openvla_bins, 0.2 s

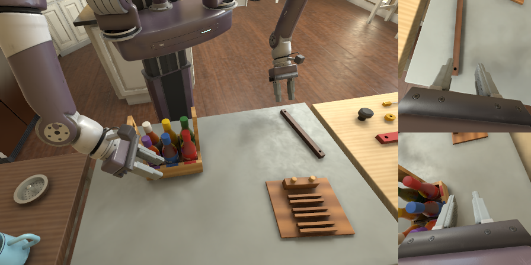R -108 89 493, 69 46 56, 4 75 -66, 32. L 345 -139 784, 16 97 18, -98 18 -8, 44. Base. Camera 614, -7 -65 -75

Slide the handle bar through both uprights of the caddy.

128 128 128 128 128 128 87 138 134 141 128 121 119 119 128 128 128
